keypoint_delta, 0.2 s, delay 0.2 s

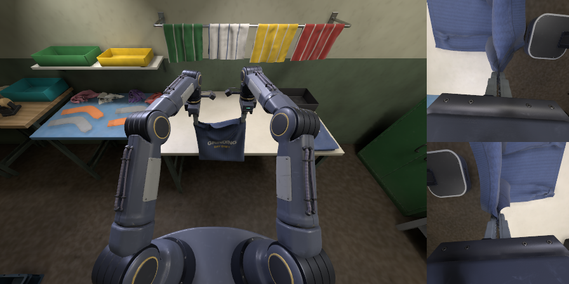R 151 498 588, -1 100 -3, 0 3 100, 4. L -89 515 588, 0 100 -4, -1 -4 -100, 4. Base. Head 0 49. Camera 1579, 0 75 66, 100 0 0

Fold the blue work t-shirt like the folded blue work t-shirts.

R498499489501500495501500504 L499500489499500495499500504 B510499500 E501500
